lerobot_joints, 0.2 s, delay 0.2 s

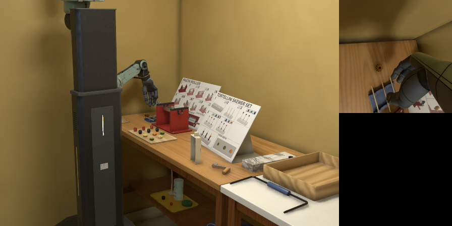R joints 76 17 94 -9 -92 -22, 169 -526 947, -40 19 -90, 41 -84 -35, 39, tips 20 27 149, 31 85 150, 8 85 150, -13 48 80. Torso joints 776. Base. Camera -2118 967 1523, 79 -57 -23, -59 -81 1
{"j1.pos": 76.5, "j2.pos": 17.2, "j3.pos": 94.1, "j4.pos": -8.8, "j5.pos": -91.6, "j6.pos": -21.9, "grip.pos": 34, "thumb_x.pos": 19.8, "thumb_y.pos": 27.5, "thumb_z.pos": 148.7, "index_x.pos": 30.8, "index_y.pos": 85.0, "index_z.pos": 149.9, "middle_x.pos": 8.0, "middle_y.pos": 85.4, "middle_z.pos": 149.6, "ring_x.pos": -13.3, "ring_y.pos": 48.2, "ring_z.pos": 79.7, "t1.pos": 776.4, "forward.pos": 0.0, "left.pos": 0.0, "turn_left.pos": 0.0}

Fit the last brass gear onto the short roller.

{"j1.pos": 78.2, "j2.pos": 9.6, "j3.pos": 99.8, "j4.pos": 1.8, "j5.pos": -75.3, "j6.pos": -7.5, "grip.pos": 34, "thumb_x.pos": 19.9, "thumb_y.pos": 28.3, "thumb_z.pos": 148.2, "index_x.pos": 30.8, "index_y.pos": 85.5, "index_z.pos": 149.8, "middle_x.pos": 8.0, "middle_y.pos": 85.4, "middle_z.pos": 149.6, "ring_x.pos": -13.2, "ring_y.pos": 48.0, "ring_z.pos": 79.5, "t1.pos": 776.4, "forward.pos": 0.0, "left.pos": 0.0, "turn_left.pos": 0.0}
